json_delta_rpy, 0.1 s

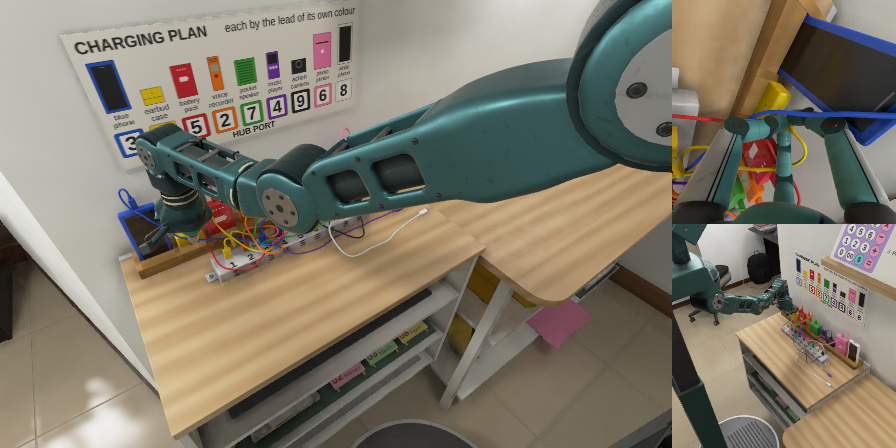R 655 233 79, 62 1 -78, 78 -1 62, 3, tips 0 -3 147, 11 6 152, -11 7 151. Base. Camera 10 283 592, 61 -42 -67, -55 -83 1

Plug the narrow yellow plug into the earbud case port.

{"arm": {"position": {"x": -0.7, "y": -0.2, "z": 1.9}, "grip": 0.07}}
